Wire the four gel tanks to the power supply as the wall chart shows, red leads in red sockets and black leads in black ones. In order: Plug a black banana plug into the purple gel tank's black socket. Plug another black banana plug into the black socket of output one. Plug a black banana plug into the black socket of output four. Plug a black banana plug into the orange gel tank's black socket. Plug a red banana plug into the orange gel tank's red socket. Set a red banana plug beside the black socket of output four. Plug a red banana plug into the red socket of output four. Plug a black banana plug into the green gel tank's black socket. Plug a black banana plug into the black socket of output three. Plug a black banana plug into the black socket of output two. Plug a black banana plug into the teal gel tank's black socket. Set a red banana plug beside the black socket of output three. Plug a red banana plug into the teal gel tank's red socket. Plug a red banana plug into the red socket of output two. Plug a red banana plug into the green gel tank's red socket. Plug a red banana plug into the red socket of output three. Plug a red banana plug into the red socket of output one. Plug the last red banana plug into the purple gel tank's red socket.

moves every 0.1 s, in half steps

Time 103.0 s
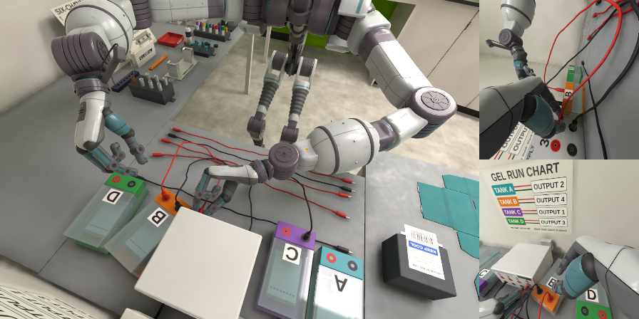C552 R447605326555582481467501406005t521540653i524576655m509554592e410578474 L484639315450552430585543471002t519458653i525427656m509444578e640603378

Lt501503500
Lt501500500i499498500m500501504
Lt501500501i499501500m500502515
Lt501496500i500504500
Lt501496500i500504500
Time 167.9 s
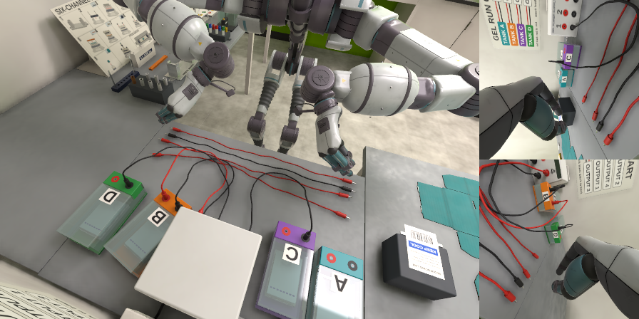C552 R446628395429567521467493406005t522540653i524577655m509555593e409561481 L588626345573559464538508592005t521460653i524424655m509446593e672588388

R510544520508500521500 L548544500503482495500e513486506
R508552517509500519500 L538552500500490496500e518506508
R507550510 L522556499501496498500e510522507
R504540502 L509544500e507518503
R500520500 L502522501e502506501
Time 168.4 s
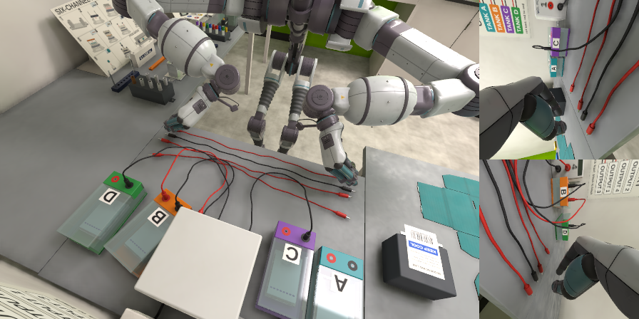C552 R447640397422558523467494406005t522540653i524577655m509555593e412565473 L596639345576557470532507594005t521460653i524424655m509446593e675589390

R499506502500500500500
hold
hold
R499522502 L499522502
R499542502 L500544504500502500500
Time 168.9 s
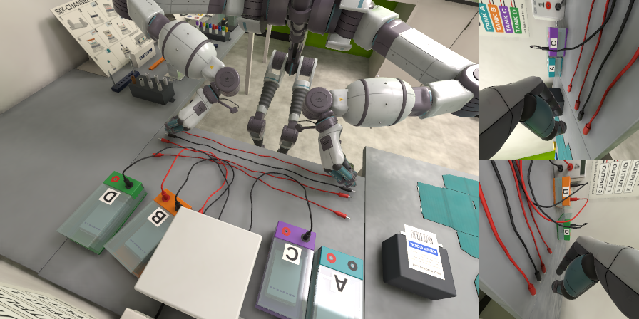C552 R447643398422558523467494406005t522540653i524577655m509555593e412567472 L596642346576557470533507594005t521460653i524424655m509446593e675590390

R501550503502498501500 L500552504500504500500
R502546501e503516488 L501548503500504500500
R501538503 L501540503e500510500
R500528500 L501528503e500506500
R500518500 L499518502
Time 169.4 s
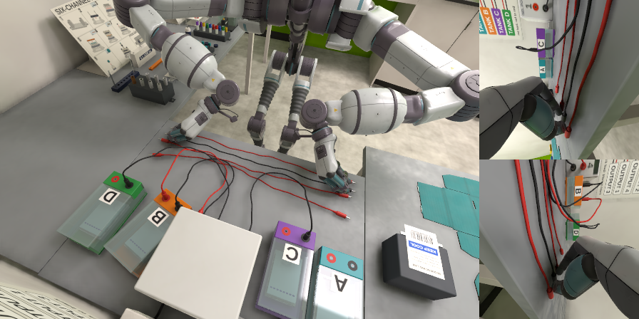C552 R447653398421557523468494405005t521540653i524577655m509555593e413572469 L596652346576557468535507594004t520459653i524424655m509446593e675595390

R500516500 L500516500
L501510498
Li500499500
hold
Rt502499500
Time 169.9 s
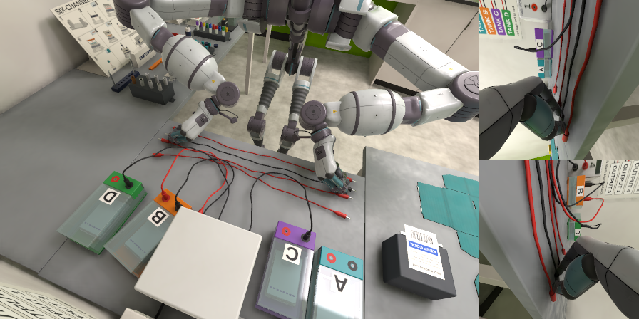C552 R447654398421557523468494405005t520540653i523577655m509555593e414573469 L595653346575557468535507594004t521460653i524425654m509446593e675596390

Ri500499500 L501502498i500498501
R500500500 L503496499
R500498500 L502488501
Rt502499500 L503490503
Rt502500500 L502498505i500501500
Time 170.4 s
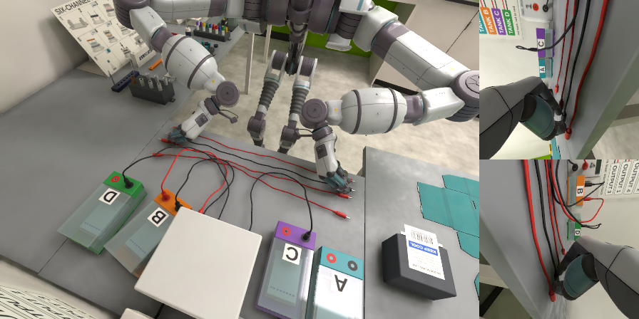C552 R447654398421557523468494405005t521539653i524576655m509555593e413573469 L596652347575557468535507594006t521460653i524423655m509446593e675596391

Rt502500500 L500508504
L499514502
L500512500
hold
hold
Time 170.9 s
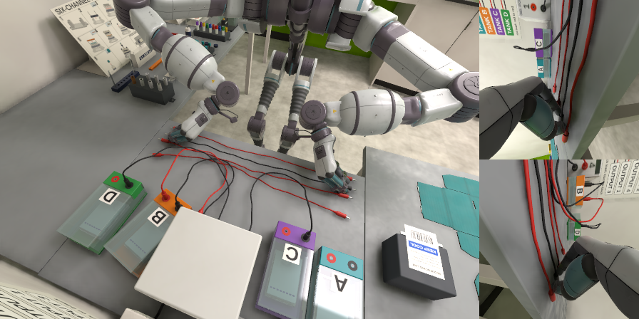C552 R447654398421557523468494405005t522540653i524576655m509555593e413573469 L596654347576557468535507594005t520460653i523423655m509446593e675597391

Lt502500500i500500499
Rt501500501 L501500498
L501498498
hold
L500498500
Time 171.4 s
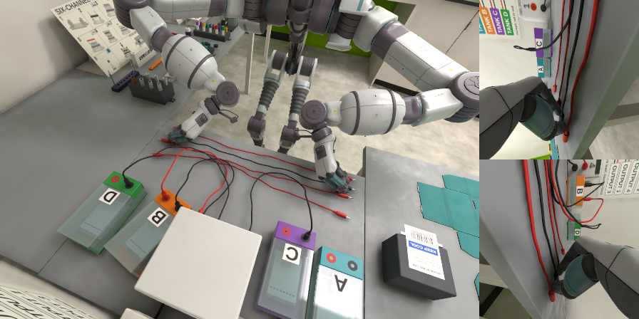C552 R447654398421557523468494405005t522540654i524576655m509555593e413572469 L596653347576557468535506594005t521460653i524423654m509446593e675597391

Lt502500501
Rt501500500 L500500500t501500500
hold
hold
Lt500501500
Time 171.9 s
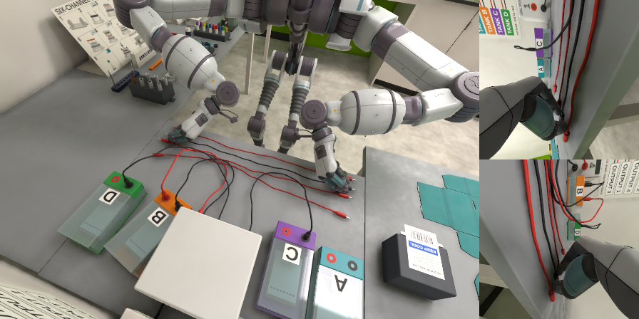C552 R447654398421557523468494405005t522540654i524576655m509555593e413572469 L596653347576557468535507594005t522460653i524423654m509446593e675597391

Rt501499499
hold
L500502500
Rt501500500
hold
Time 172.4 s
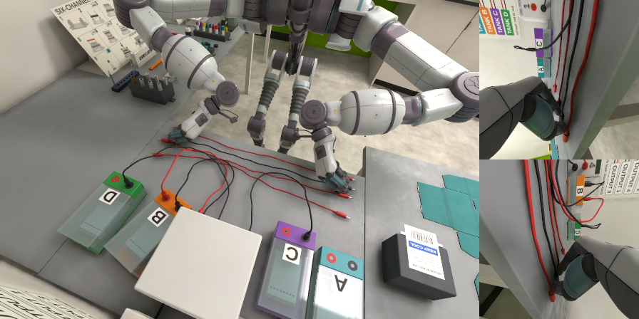C552 R447654398421557523468494405006t522539653i524576655m509555593e413573469 L596653347576557468535507594005t521460653i524423654m509446593e675597391

hold
Rt500502501i501496500 Lt500497500i500502500
Rt500504501i501494500 Lt500496500i500503500
Rt500505500i501494500 Lt500496500
Rt500506500i500494500 Lt500496500i500503500
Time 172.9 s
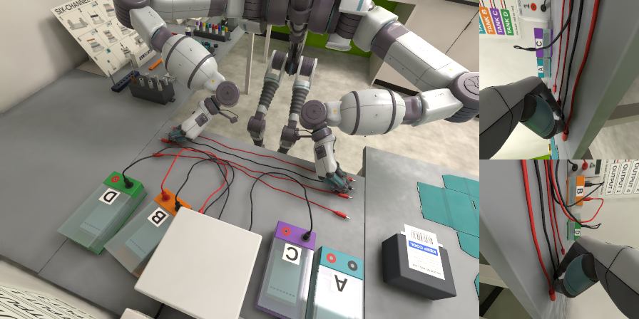C552 R447654398421557523468494405000t521542654i524572656m509555593e413573469 L596653347576557468535506594001t521457653i524426655m509446593e675597391

Rt500504499i500496499 Lt500496500i500503500
Rt501510497i502490496m500500498 Lt501500500i500499500
Rt502513496i502487495m500499496 Lt501496498i501504498m500500499
Rt501508497i501492497 Lt502490497i502510497m500500496
Rm500500496 Lt501487496i502513496
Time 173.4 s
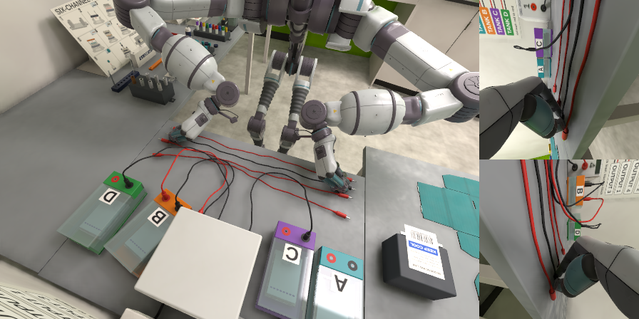C552 R447654398421557523468494405000t521543653i524570655m509554589e413573469 L596653347576557468535507594000t521455653i524428654m509446590e675597391

Rm500500496 Lm500500496
Rm500500496 Lt502487496i502513496m500500496
Rm500500496 Lt502486496m500500496
Li502513495m500500496
Rm500500496 Lt502486495i502514495m500500496
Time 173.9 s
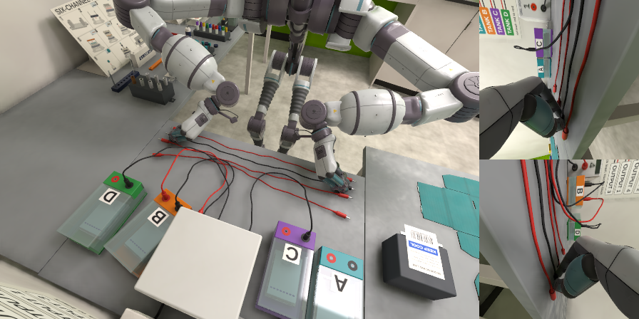C552 R447654398421557523468494405000t521543653i524570655m509554583e413573469 L596653347576557468535507594000t521454653i524428654m509446584e675597391

Lm500500496
R500502500m500501497 Lm500500496
R500504500 Lm500499497
Rt502508498m500501498
Rt502510498i502490497
Rt502512497i502488496
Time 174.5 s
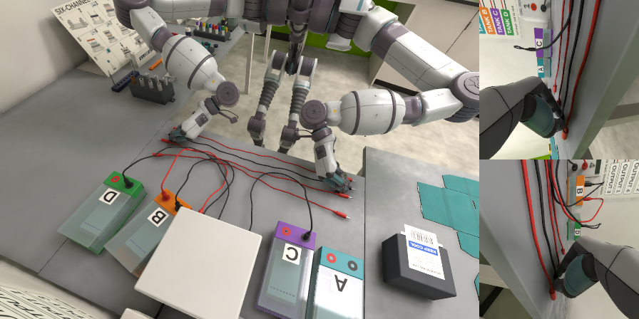C552 R447654398421557523468494405000t521543653i524570655m509555579e413573469 L596653347575557468535507594000t521454652i524428654m509445579e675597391

Rt502513496i502487495
Rt503515495i503485494
Rt503516495i503483494
R500504500i503484494
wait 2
R500500500 L498496499
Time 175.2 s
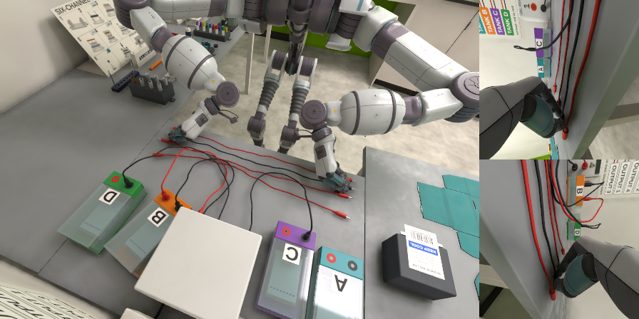C552 R447654398421557523468494405000t521544653i524570655m509555578e413573469 L596653347575557468535507594000t521454652i524428654m509445579e675597391

R503494499 L497490501
R503488499 L497486501
R503484499t502511497i501489496 L497484501e499486497
R503488499t502506498i500493498 L497488501
Ri501493498
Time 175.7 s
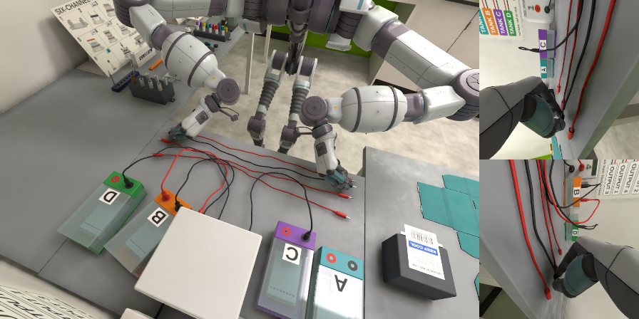C552 R448651398421557523468494405000t521544653i524570655m509555578e413571469 L595650347575557468535507594000t521454652i524428654m509445579e675594390

hold
hold
R503486497 L498488499
R509468495 L496472500
R519456487500498500500 L493460497500500504500
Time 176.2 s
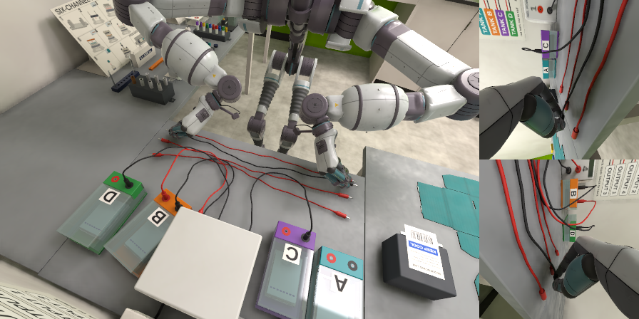C552 R449647397421557523468494405000t521543653i524570655m509555578e414570469 L595646347575558468535507594000t521454652i524428654m509445579e675594390

R528452478500494500500e514472484 L492456490503500508500t503486495e505492503
R532458473500488500500e514470484 L493462481506500511500e509480504
R535466472500482500500e512476488 L496468476507500514500e515478507
R534474469500480500500e510480489 L497470474506500516500e522482510
R531480470500480500500 L498476475507502519500e526488514
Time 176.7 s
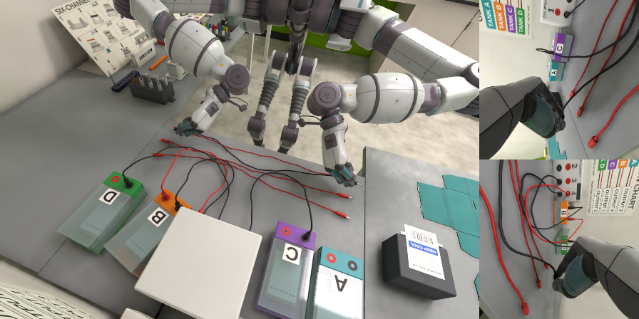C552 R458637389419557512482495402000t521543653i524570655m509555578e417564465 L593637342567568471534506594000t521454652i524428654m509445579e678589391

R531480470498480499500 L500478471507502519500e522490515
R531480470498480499500 L500482471507500519500e523490513
R529484471500480500500 L500482471507500519500e523492513
R528488473500480500500 L500484471507500519500
R529486471498480499500 L500482471505500518500
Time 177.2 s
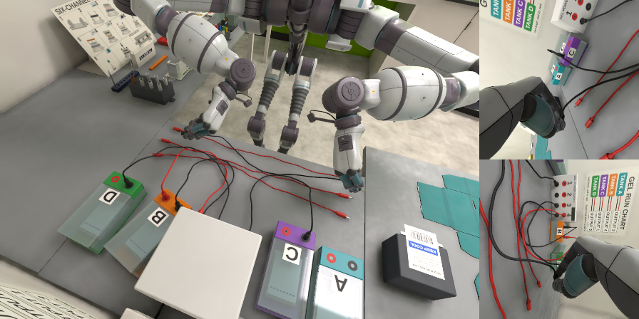C552 R465633381418557498499494400000t521543653i525570655m509555578e419560464 L592633335556579476533506594000t521454652i524428654m509445579e683587395

R528488473498480499500 L502484472505500518500
R525488474500480500500t502508498i501492497e502488501 L503486470507502519500
R525488474500480500500e502488501 L502486472507502519500
R525488474499480497500e500490504 L502488472507500519500
R525492474499480497500i501492498e501496503 L502488472507500519500
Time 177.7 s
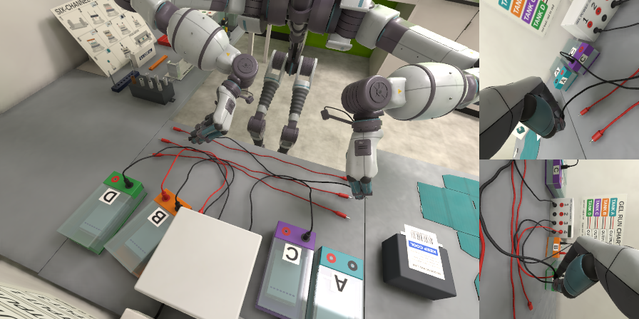C552 R473630373420557482517494402000t521543653i524570655m509555578e419557463 L592629328542589481533505594000t521454652i524428654m509445579e688586398

R523492473500480500500e502496501 L502488472507500519500
R523490473500480500500i501493498e501490503 L503486470507500519500
R524490476500480500500i501492497 L502490472507502519500
R524490476499482497500 L502490472507502519500
R523492475499482497500i501493498 L502490472507500519500
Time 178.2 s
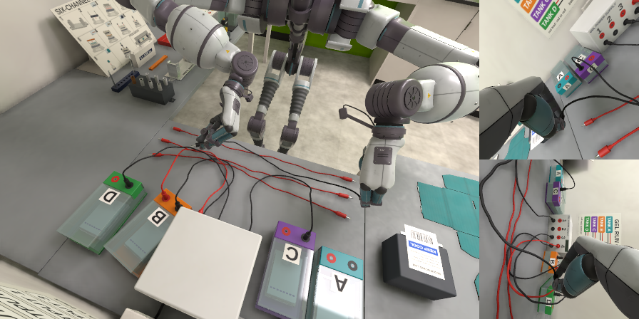C552 R480627365425558467536493407000t521543653i524570655m509555578e420556464 L592626319524596488533504594000t521454652i524428654m509445579e691586400

R523494475498480499500t502509498i501492498 L502490472507500519500
R523492473500480500500t502508498i501493498 L502490472507500519500
R523492473500480500500e498492504 L502490472507500519500
R523492475498480499500e501494503 L503490470506500520500
R523494475499480497500t502509498i502491497 L505492471507500519500
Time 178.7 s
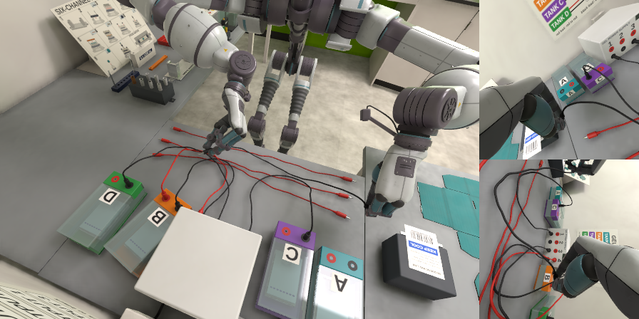C552 R487625357432557454552493415000t522543653i524570655m509555578e420555464 L591624312507600494532503595000t521454652i524428654m509445579e692587401

R521494474501482498500i501492497 L504492473507500519500
R521494474500482500500 L500490471507500519500
R521496474498480499500t501508498i501493498 L503492470507500519500
R521496474500480500500i501492498 L503492470507500519500
R521496474501482498500e503494497 L503492470507500519500e502500501
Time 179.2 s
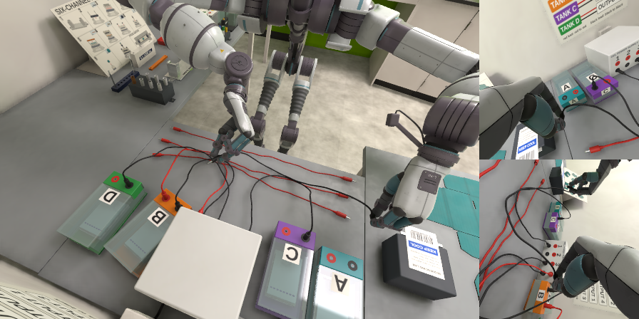C552 R493623349441558443566493425000t522543653i524570655m509555578e420555464 L591621304490599501532502595000t521454652i524428654m509445579e692588402

R522496473499482497500t501507498e503494497 L502494472507500519500
R522498473498482499500 L503494470507500519500
R521498470500482500500t501508498 L501492470505500518500
R521500470500480500500 L501494470505500518500
R521500470500480500500 L500494471507500519500
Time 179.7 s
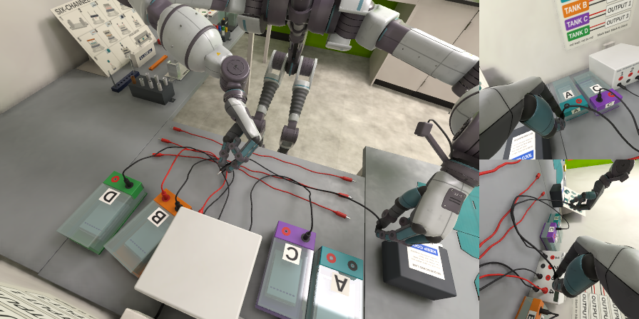C552 R500623341452558434578493438000t521543653i524570655m509555578e421554462 L591619297473596508532502595000t521454652i524428654m509445579e691589401

R521502470501482498500t502509497i502491497 L500496471507500519500
R519502469499482497500t501508498i501493498 L501494470505500518500
R520506467498482499500 L502496468506500516500
R518510466500482500500i501492497 L499496469508500517500
R515514463500482500500i501492497e512500484 L499498469508500517500
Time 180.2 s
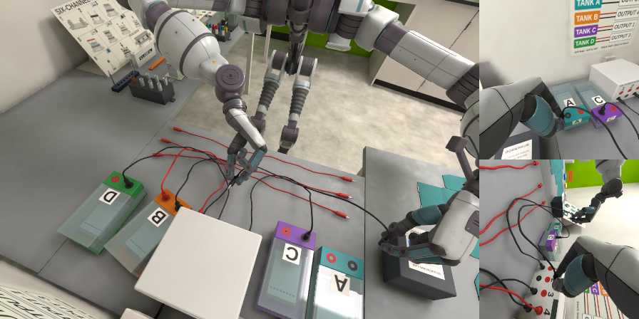C552 R506625332464558427587492451000t521543654i524570655m509555578e424555458 L590618288458590514532500595000t521454652i524428654m509445579e687592398

R513520462498480499500e513504482 L500500467506500516500
R511526463501480498500i501493498e511514481 L498500466504500515500
R505534465501482498500i501492497e509526480 L495504467504500515500
R501542465498486499500t502510497i502490497e507534481 L493514468505500513500
R498548466500492500500t502512496i502488496e508538477 L489522471504500511500
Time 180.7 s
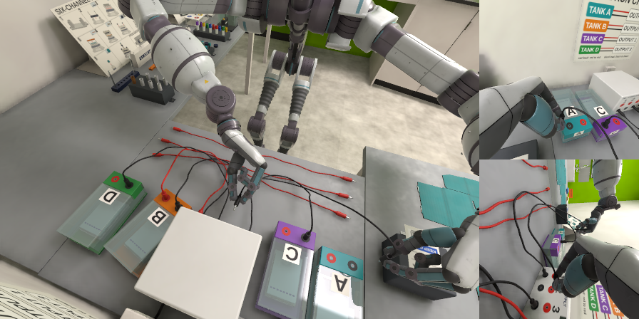C552 R508634321476558422593492465000t521544653i525570655m509555578e427560453 L589619280446582519533500594000t521454652i524428654m509445579e680596394

R496544470500496500500t501508498i501493498e509538480 L489530482
R495538478t501507498 L489532495
R496520489 L493518501
R499506497
hold
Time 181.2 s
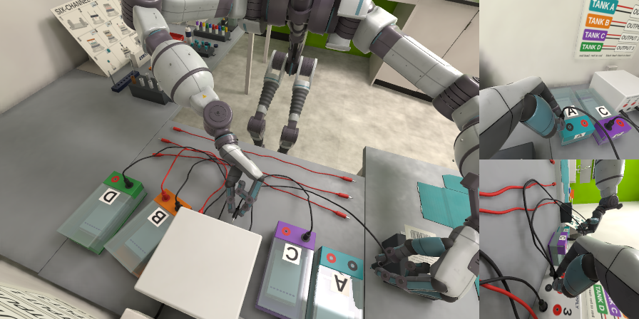C552 R507640317477558422594492466000t521543653i524570655m509555578e429567449 L587624278445582519533500595000t521454652i524428654m509445579e678599392

hold
hold
R497516492500498500500 L487504505
R494530484500496500500 L473506512503500499500t504486495e496496498
R494534480500496500500 L468514512e496496498
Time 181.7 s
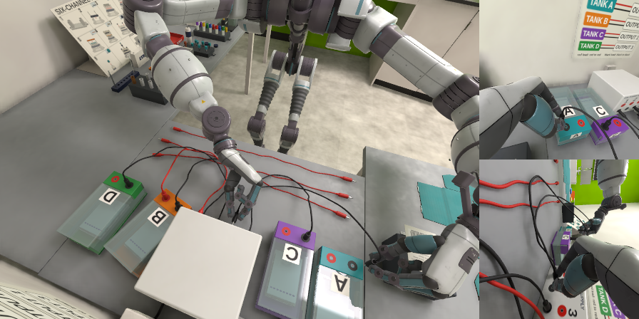C552 R506644315478558421594492468000t521543653i524570655m509555578e429569448 L583625280445582519532499595000t522454652i524428654m509445579e677599392

R496528480 L473516510
R496518485 L483516508
R498508490 L491510505
R498502495498500499500
hold
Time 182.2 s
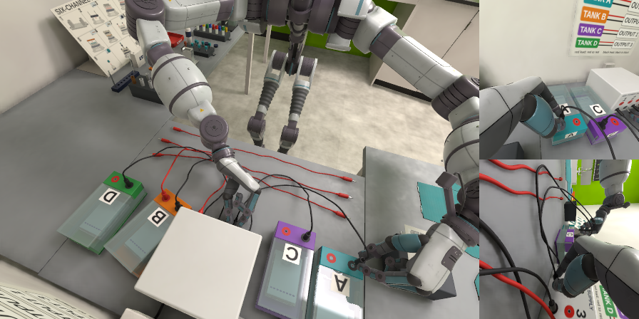C552 R506648312479557421595491469000t521543653i524570655m509555578e430574446 L580628281446582519533499595000t522454652i524428654m509445579e677599392

hold
hold
R499502497 L500506500499500502500
R498500495500498500500 L498508499497500503500
R497500492 L498510499
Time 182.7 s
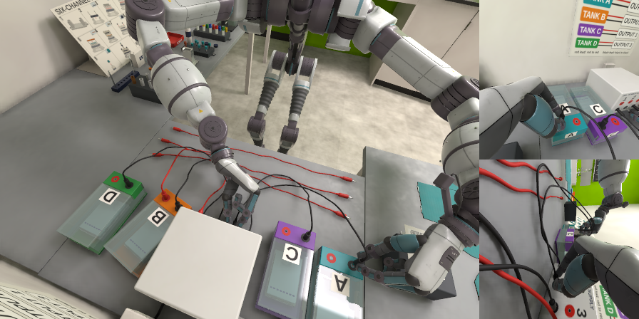C552 R505648311480557421595491469000t521543653i524570655m509555578e430574446 L580629281445581519533501595000t522454652i524428654m509445579e677600392

R497500492 L500506500
L500504500
R499500497 L500504500
R499500497 L500504500
R499500497 L500504500
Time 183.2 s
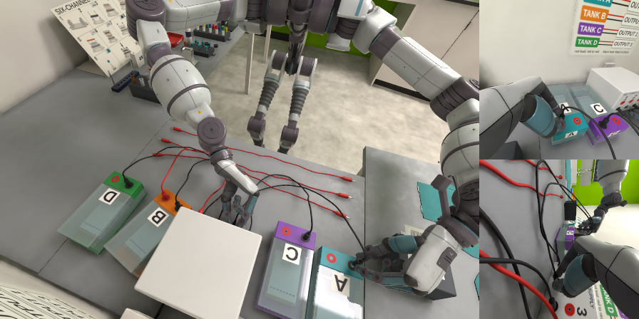C552 R505648310480557421595491469000t521543653i524570655m509555578e431574446 L580630281445581518533501595000t522454652i524428654m509445579e677601393

R499500497 L500504500
R499500497
hold
hold
R500500496 L500504500
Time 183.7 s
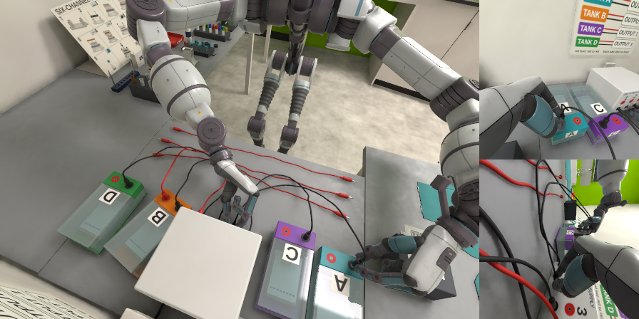C552 R505648310480557421595491470000t522543653i524570655m509555578e431574445 L580631281445581518533501595000t522454652i524428654m509445579e677601393

hold
R498500495t501509497i502491497 L500506500
Rt501511497i502489496
R498500495t501512496i502487495 L500508500
R498502495t501514496i502486495 Lt502486496
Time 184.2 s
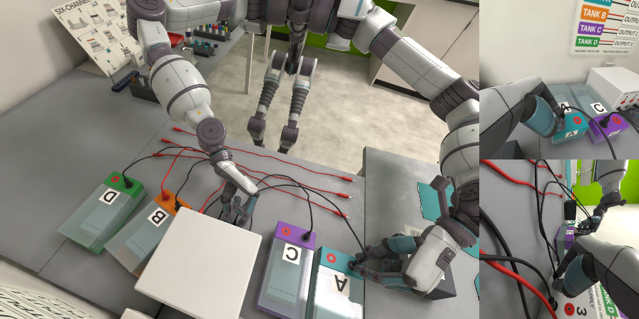C552 R505648309480557421595491470000t522544653i525569655m509555578e431574445 L580631281445581518533501595000t522454652i524428654m509445579e677602393

R497502492t501516495i502485495 L498510499
Ri503484494 L498510499
R497500492
R495502491
hold
